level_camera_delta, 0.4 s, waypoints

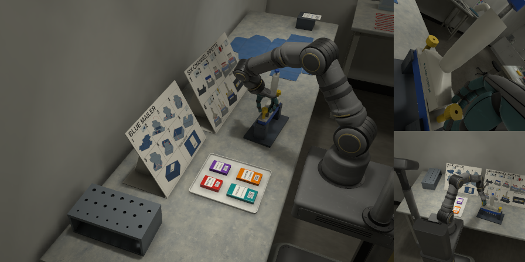R 282 840 1177, 0 100 0, 99 0 11, 26, tips 12 20 104, 20 58 105, 5 59 105. Base. Camera 991, 1 63 78, 100 -2 0

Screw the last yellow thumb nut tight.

R499499500501378499502t499499500i500500500m500500500 B500500500
